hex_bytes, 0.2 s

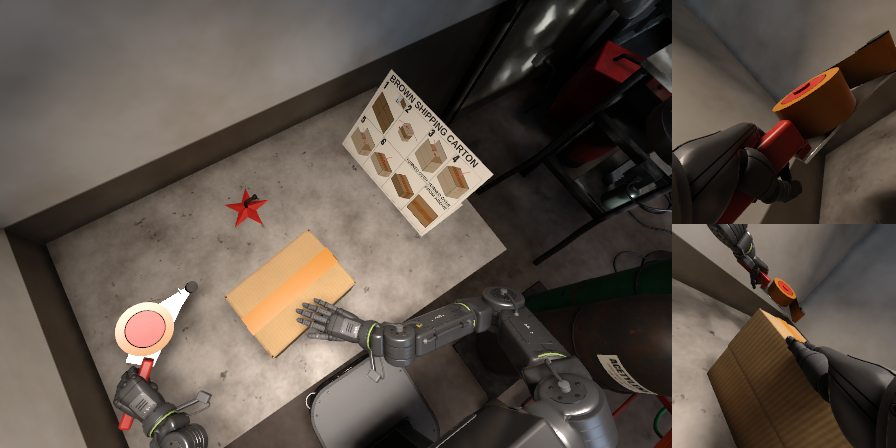R 55 909 59, -31 94 13, -88 -34 32, 25, tips 46 87 63, 23 121 81, 4 129 85, -15 121 82, -34 103 72. L -361 861 -37, -52 74 43, 58 67 -47, 0, tips 13 -22 105, 17 -28 85, 4 -25 72, -6 -22 68, -15 -23 67. Base. Camera 1821, 8 94 34, 100 -8 0

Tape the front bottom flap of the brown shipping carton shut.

800800800800800800DFC8008008008008008008008008008008008008008008007FF74174E99682A895FFF800800800800800800800800800800800800800800800800800800
